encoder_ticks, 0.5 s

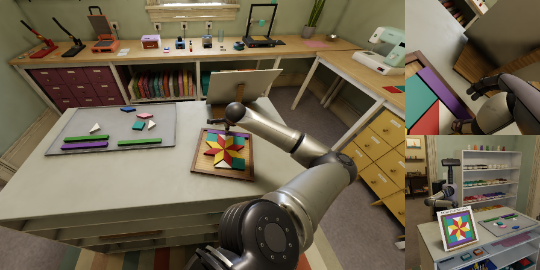R joints 110 115 71 116 49 76 -116, 338 -520 54, 0 -1 -100, 52 -85 1, 44, tips 12 10 104, 20 67 106, 5 67 106, -9 34 53. Torso joints 783. Base. Head -50 47. Camera 100 -64 555, 44 -52 -73, -77 -64 0
3303,3359,2861,3373,2604,2913,730,44,12,10,104,20,67,106,5,67,106,-9,34,53,783,0,0,2048,1478,2583

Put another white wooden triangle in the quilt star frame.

3323,3126,2836,3264,2692,2872,704,56,13,5,104,20,73,105,5,73,106,-9,34,55,783,0,0,2048,1479,2583
